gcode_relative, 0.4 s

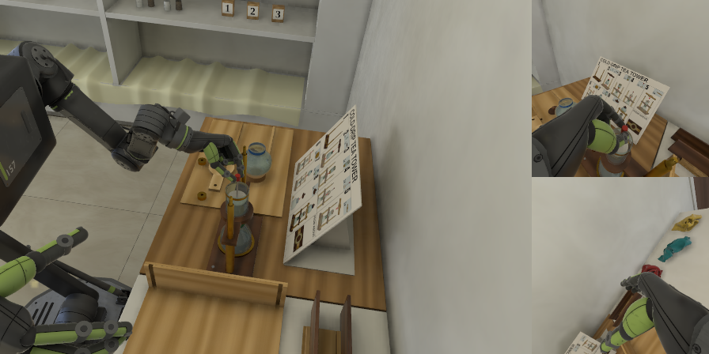R 442 -417 1306, 70 65 -29, 57 -75 -33, 96, tips 15 -12 123, 21 106 124, 4 106 125, -13 107 122, -28 104 102. L 551 47 1048, 57 -45 -69, -64 -76 -3, 1, tips 16 -37 124, 16 -59 125, 7 -45 63, -10 -43 56, -22 -42 51. Base. Camera 607 -656 1699, 2 73 -68, 100 4 7

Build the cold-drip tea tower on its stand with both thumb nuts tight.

T2 G91 G1 X-0.1 Y-0.1 Z-26.4 A0.0 B0.0 C0.0 S0.0
